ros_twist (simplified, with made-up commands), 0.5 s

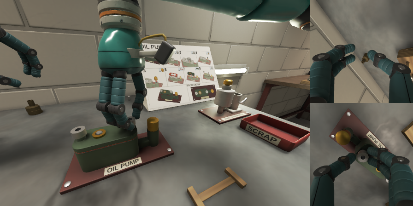R 382 45 912, -3 0 -100, -92 40 3, 22, tips 0 -19 146, 12 19 147, -12 20 146. L 459 318 984, 55 9 -83, -80 32 -50, 23, tips 0 21 145, 12 -20 147, -12 -19 146. Base. Camera 197 -1 1022, 92 -1 -39, -2 -100 0

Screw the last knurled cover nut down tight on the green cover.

right_twist: {linear: {x: -0.002, y: 0.005, z: 0.000}, angular: {x: 0.06, y: -0.01, z: 2.10}}
right_gripper: {position: 0.022}
right_thumb: {thumb_x: 0.000, thumb_y: -0.002, thumb_z: 0.000}
right_index: {index_x: 0.000, index_y: 0.000, index_z: -0.002}
right_middle: {middle_x: 0.000, middle_y: 0.000, middle_z: 0.000}
left_twist: {linear: {x: 0.000, y: 0.000, z: 0.000}, angular: {x: 0.00, y: 0.00, z: 0.00}}
left_gripper: {position: 0.022}
left_thumb: {thumb_x: 0.000, thumb_y: 0.000, thumb_z: 0.000}
left_index: {index_x: 0.000, index_y: 0.000, index_z: 0.000}
left_middle: {middle_x: 0.000, middle_y: 0.000, middle_z: 0.000}
cmd_vel: {linear: {x: 0.000, y: 0.000}, angular: {z: 0.000}}
